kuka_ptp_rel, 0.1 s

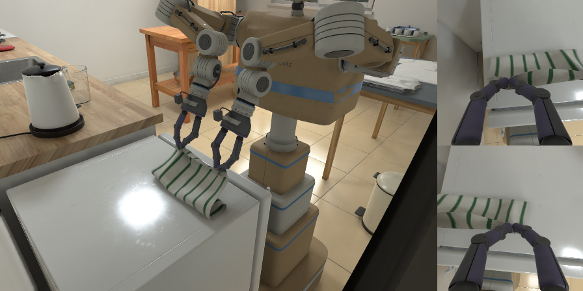R joints 112 3 -111 107 -69 -15 -80, 442 -75 967, 48 4 -88, 6 -100 -1, 0, tips 0 -5 147, 0 11 148. L joints 111 5 -111 109 -71 -16 -80, 442 88 970, 49 -3 -87, -6 -100 0, 0, tips 0 5 146, 0 -9 147. Torso joints 513. Base. Camera 900 547 1409, -61 -61 -51, -72 70 2

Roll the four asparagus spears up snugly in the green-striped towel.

R: PTP_REL {A1 -1.52, A2 -0.81, A3 -0.39, A4 0.59, A5 -0.07, A6 0.07, A7 2.18}
R: GRIP(0.1)
L: PTP_REL {A1 -0.66, A2 -1.04, A3 -1.10, A4 0.87, A5 0.74, A6 0.74, A7 2.48}
L: GRIP(0.4)
SET_torso({t1 1.0})
